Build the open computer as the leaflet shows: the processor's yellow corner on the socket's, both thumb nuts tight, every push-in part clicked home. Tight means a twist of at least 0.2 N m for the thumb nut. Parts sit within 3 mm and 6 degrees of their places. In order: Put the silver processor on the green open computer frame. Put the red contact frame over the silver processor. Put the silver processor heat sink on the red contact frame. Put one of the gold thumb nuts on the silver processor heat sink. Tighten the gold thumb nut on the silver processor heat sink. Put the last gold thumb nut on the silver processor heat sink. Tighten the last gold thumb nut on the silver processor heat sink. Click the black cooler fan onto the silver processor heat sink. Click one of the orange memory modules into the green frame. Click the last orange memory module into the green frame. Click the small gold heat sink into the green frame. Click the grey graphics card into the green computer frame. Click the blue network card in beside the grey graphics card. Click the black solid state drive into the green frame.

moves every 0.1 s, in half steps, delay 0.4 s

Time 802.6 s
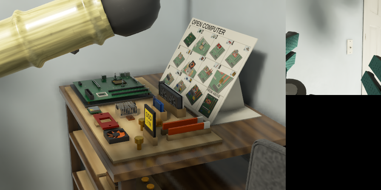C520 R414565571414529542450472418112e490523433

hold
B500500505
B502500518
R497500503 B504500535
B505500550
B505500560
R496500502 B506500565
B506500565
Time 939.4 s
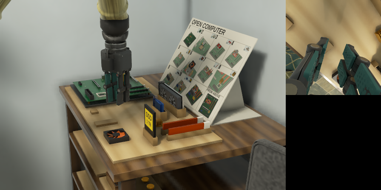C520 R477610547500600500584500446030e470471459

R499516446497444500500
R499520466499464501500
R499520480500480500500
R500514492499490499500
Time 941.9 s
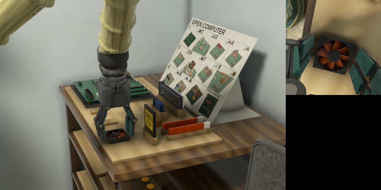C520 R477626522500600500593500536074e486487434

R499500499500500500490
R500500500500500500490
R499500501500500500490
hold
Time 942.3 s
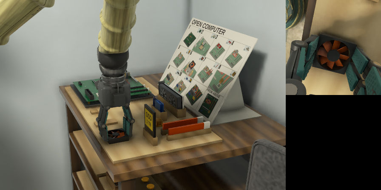C520 R477626522500600500593500536059e486487434

R500492506
R500474514
R498462540e495490514
R496460574e497490550
R496468601e497490579
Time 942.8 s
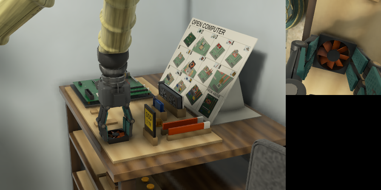C520 R477626522500600500593500536059e486487434

R495474613e495496592
R493476615e495500592
R495476613e494502591
R496476615e491506588
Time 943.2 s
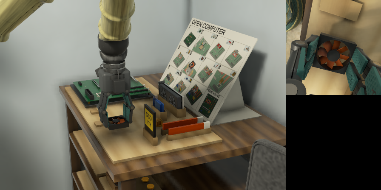C520 R476618533500600499593500536059e485485439

R496476618e488510588
R496476618e487512587
R496476615e485512585
R496476615e483516585
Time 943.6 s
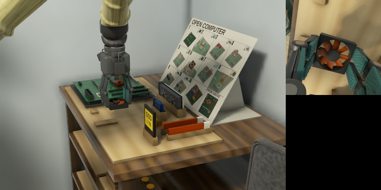C520 R475613558500600499593501536059e483485460

R496478615e480520585
R496478615e478522584
R496476615e475524584
R497476613e473528584
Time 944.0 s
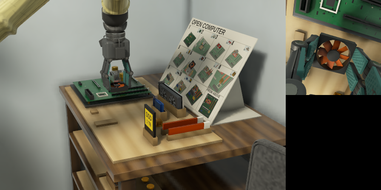C520 R474607587499600499593501536059e479488484

R497478610e471532583
R496488601e472534576
R497502585e476534569
R499516559e484530549
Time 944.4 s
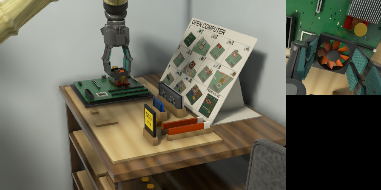C520 R474602612499600499593501536059e474494504

R501524528e494522527
R502522507e500514511
R503510500501500499500
hold
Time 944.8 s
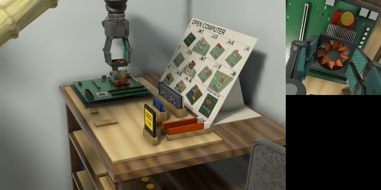C520 R473601629499600499593501536059e470500516

hold
R499500499
R499504499
R500508500
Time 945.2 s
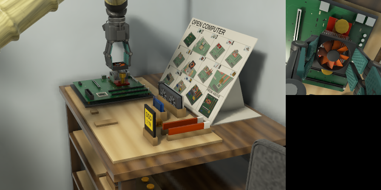C520 R473605632500600500593500536059e469504520

R500512500500498500500
R500512500
R499510499
R497510500
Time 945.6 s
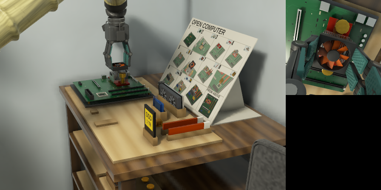C520 R473606632500600500593500536059e469504520

R499510501
R500514500
R500518500
R500524500
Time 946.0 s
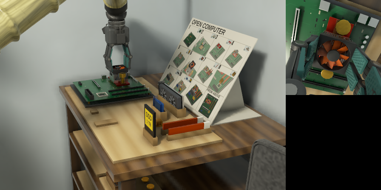C520 R473608631500600500593500537059e469505521

R500528500
R500530500
R499532499
R499502501500500500500
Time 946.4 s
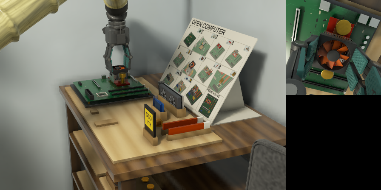C520 R473608631499600500593501537060e470506521

R499500501500500500500
hold
hold
hold
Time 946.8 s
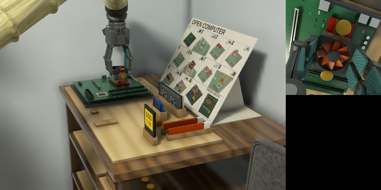C520 R473609632499600500593501537060e469505521

hold
R497504500500500500500
R497508500
R497512500
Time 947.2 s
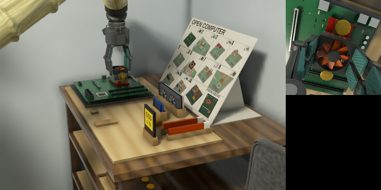C520 R473609632500600500593500537059e469505521

R497516500
R497520500499500501500
R497524500
R499528499
R499532499
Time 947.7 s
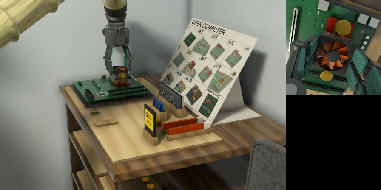C520 R473609632501600500593499537059e469505521

R497534500
R497540500
R499502501499500501500
hold
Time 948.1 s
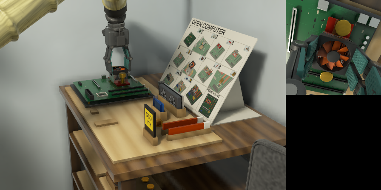C520 R473610632501600501593499537060e469505522

hold
hold
R499502501
hold
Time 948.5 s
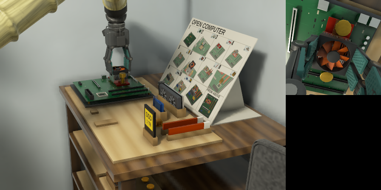C520 R473610632501600500593499537059e469505522

R497500500
R497498500
R497496500
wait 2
R499498499500500500500
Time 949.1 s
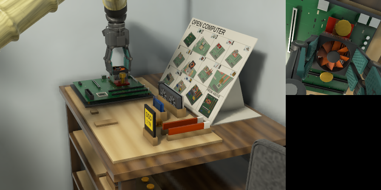C520 R473610632501600501593499537059e468504521

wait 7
R500500500500500500511
hold
hold
hold
R499494499
R499478499499500501500
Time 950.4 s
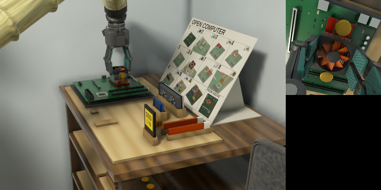C520 R473610632501600501593499537066e468504521

R503464491499504501500
R517464464500516500500
R531474433500530500500
R544488407500540500500e522456427
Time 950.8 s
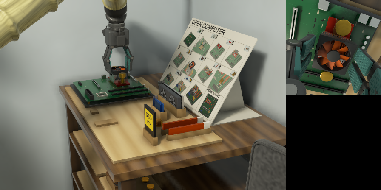C520 R473609631500600500593499537070e468504521

R549500395499546501500e525460422
R551506394499548501500e522462422
R549508393499548501500e515462423
R551506391497548500500e512464423
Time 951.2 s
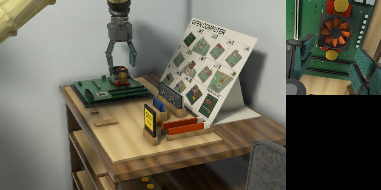C520 R478603621500600500598500521070e469497514

R551506391497548500500e509468426
R551506394500548500500e505468428
R549506393500548500500e504470429
R551506391497548500500e501474432
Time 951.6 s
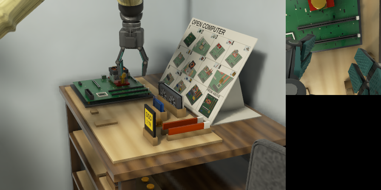C520 R490604595500600500598500481070e475487492

R551506391497548500500e498476435
R551506394497548500500e497478436
R551506394497548500500e497478439
R549508393497548500500e494482442
